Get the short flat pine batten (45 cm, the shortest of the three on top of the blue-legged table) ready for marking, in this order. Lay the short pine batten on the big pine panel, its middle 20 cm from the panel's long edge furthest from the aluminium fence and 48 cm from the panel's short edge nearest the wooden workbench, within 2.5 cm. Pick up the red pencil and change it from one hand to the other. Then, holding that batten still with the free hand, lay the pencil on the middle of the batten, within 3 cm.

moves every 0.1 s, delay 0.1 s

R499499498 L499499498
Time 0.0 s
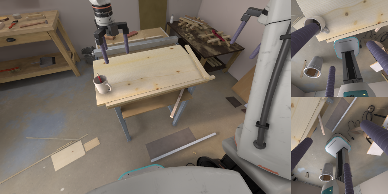C553 R613570361500600500597500524116e545494290 L465582369500600500597500524116e440501275

R499501501
R499504507
R499511516500501500500
R499520525500502500500
R498525533500502500500
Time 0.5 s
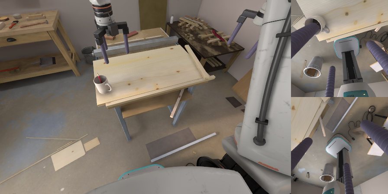C553 R613574367500600500597500523116e547495294 L465582370500600500597500524116e440502275

R498528537501502500500e509522533
R499529539501502499500
R498529539501502499500
R498529539501502500500
R498529539501502500500
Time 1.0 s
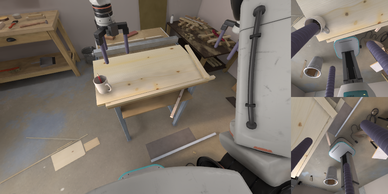C553 R612592390500600499598500519116e555510312 L465582369500600500597500524116e440501275

R499529539501502500500e515536531
R498529540501502500500e516540530
R498529539501502500500e519541527
R498528538502502500500e521543525
R499529534502502499500
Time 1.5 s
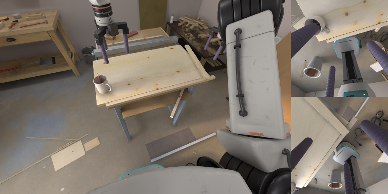C553 R611607410500600499599501515116e562525324 L465582369500600500597500524116e440501274

R499531530501502500500
R498534526501502500500
R499537518
R499534509
R499523502
